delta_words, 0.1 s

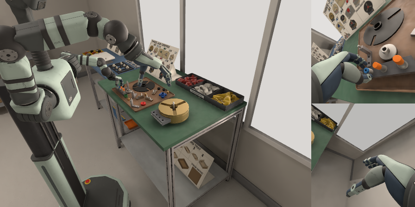R -29 304 603, 0 100 0, 100 0 6, 81, tips 13 -10 103, 18 89 104, 3 89 105, -11 90 102. L -342 721 1390, 0 100 0, -45 0 -89, 28, tips 13 -19 105, 20 -60 105, 5 -59 105, -8 -34 55. Base. Camera 762, -4 54 84, 100 7 0

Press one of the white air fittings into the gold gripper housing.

R right 0 L right 0 tipaway 0t500499500i500501500m500500500r500500500 B500500500
